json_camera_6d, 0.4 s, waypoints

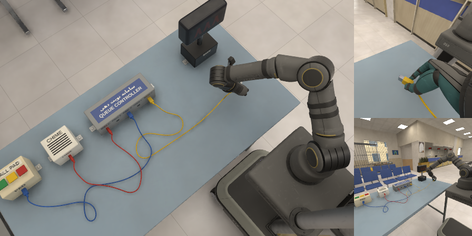R 251 -125 1243, 6 -15 99, 83 56 4, 2, tips 13 28 105, 13 50 105, 5 37 56. Base. Camera 1183, 0 -35 -94
{"arm": {"position": [0.251, -0.125, 1.243], "rotation": [0.556, -0.816, -0.158, 0.829, 0.558, 0.039], "gripper": 0.002, "thumb": [0.013, 0.028, 0.105], "index": [0.013, 0.050, 0.105], "middle": [0.005, 0.037, 0.056]}, "base": [0.000, 0.000, 0.000]}

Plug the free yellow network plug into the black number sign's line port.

{"arm": {"position": [0.231, -0.157, 1.255], "rotation": [0.388, -0.921, -0.022, 0.791, 0.321, 0.521], "gripper": 0.001, "thumb": [0.014, 0.039, 0.101], "index": [0.015, 0.040, 0.102], "middle": [0.005, 0.037, 0.054]}, "base": [0.000, 0.000, 0.000]}
